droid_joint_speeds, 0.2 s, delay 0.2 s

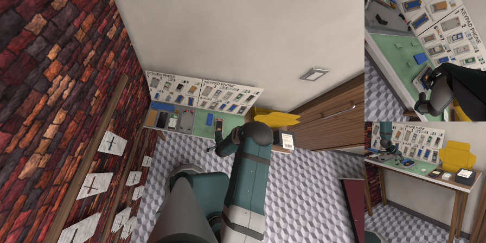R joints -67 75 111 -50 -19, 240 434 45, 24 5 -97, 13 99 8, 14, tips 18 26 106, 17 67 107, 6 43 74. Torso joints 882. Base. Head 85 69. Camera -54 229 988, 3 36 -93, 100 -8 0

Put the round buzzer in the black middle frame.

[0.33, -0.02, -0.30, 0.45, -0.05, 0.86, 0.000, 0.000, 0.000, 0.000, 0.000, 0.000, 0.000, 0.000, 0.000, 0.000, 0.001, 0.000, 0.00, 0.00, 0.00]
